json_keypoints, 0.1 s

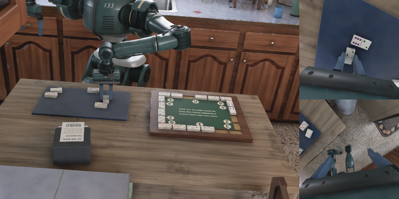R 364 -203 1063, 0 0 -100, 0 -100 0, 110. L 409 245 878, 0 0 -100, 57 -82 0, 24. Base. Camera 1523 1001 1647, -78 -38 -50, -48 88 7
{"right": {"points": [363.7, -202.9, 1182.7, 363.7, -137.8, 1062.8, 363.7, -267.8, 1062.6]}, "left": {"points": [409.0, 244.9, 997.7, 421.5, 227.0, 877.7, 396.4, 263.1, 877.7]}, "base": [0.0, 0.0, 0.000]}

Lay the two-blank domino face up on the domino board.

{"right": {"points": [363.9, -202.8, 1182.4, 363.9, -137.7, 1062.5, 363.9, -267.7, 1062.4]}, "left": {"points": [408.8, 244.9, 998.7, 418.9, 230.7, 878.7, 399.0, 259.3, 878.7]}}
